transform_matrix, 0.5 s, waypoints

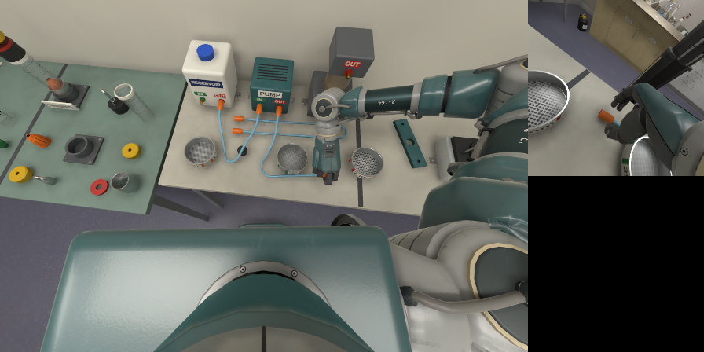R 315 -213 44, -3 -13 -99, -100 0 3, 39, tips 15 20 124, 23 73 125, 6 74 125, -10 40 66, -22 39 59. Base. Camera 105 -5 640, 31 0 -95, -2 -100 0
matrix: 0.001 -1.000 -0.030 0.315 -0.992 0.003 -0.126 -0.213 0.126 0.030 -0.992 0.044; gripper: 0.039; thumb: 0.015 0.020 0.124; index: 0.023 0.073 0.125; middle: 0.006 0.074 0.125; ring: -0.010 0.040 0.066; little: -0.022 0.039 0.059
base: 0.000 0.000 0.000

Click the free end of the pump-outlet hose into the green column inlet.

matrix: -0.051 -0.998 -0.037 0.311 -0.991 0.055 -0.123 -0.213 0.125 0.031 -0.992 0.017; little: -0.021 0.039 0.059
